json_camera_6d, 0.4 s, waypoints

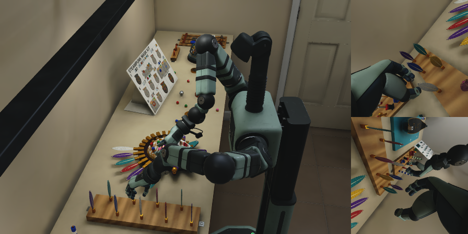R -63 128 1527, -73 41 55, -28 57 -78, 44, tips 13 11 105, 20 67 106, 5 68 105, -9 33 56. L -136 288 1427, 0 81 59, 98 10 -14, 24, tips 13 -21 104, 18 -57 105, 4 -60 105, -10 -59 102. Base. Camera 1249, -1 -81 -59
{"right": {"position": [-0.063, 0.128, 1.527], "rotation": [0.629, 0.717, 0.300, -0.276, 0.567, -0.776], "gripper": 0.044, "thumb": [0.013, 0.011, 0.105], "index": [0.020, 0.067, 0.106], "middle": [0.005, 0.068, 0.105], "ring": [-0.009, 0.033, 0.056]}, "left": {"position": [-0.136, 0.288, 1.427], "rotation": [0.174, -0.584, 0.793, 0.985, 0.102, -0.141], "gripper": 0.024, "thumb": [0.013, -0.021, 0.104], "index": [0.018, -0.057, 0.105], "middle": [0.004, -0.060, 0.105], "ring": [-0.010, -0.059, 0.102]}, "base": [0.000, 0.000, 0.000]}

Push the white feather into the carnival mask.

{"right": {"position": [-0.063, 0.128, 1.527], "rotation": [0.626, 0.719, 0.301, -0.276, 0.566, -0.777], "gripper": 0.044, "thumb": [0.013, 0.010, 0.105], "index": [0.020, 0.067, 0.106], "middle": [0.005, 0.068, 0.105], "ring": [-0.009, 0.033, 0.056]}, "left": {"position": [-0.134, 0.315, 1.448], "rotation": [0.173, -0.584, 0.793, 0.985, 0.101, -0.141], "gripper": 0.016, "thumb": [0.013, -0.025, 0.104], "index": [0.018, -0.051, 0.105], "middle": [0.004, -0.054, 0.105], "ring": [-0.010, -0.052, 0.102]}, "base": [0.000, 0.000, 0.000]}
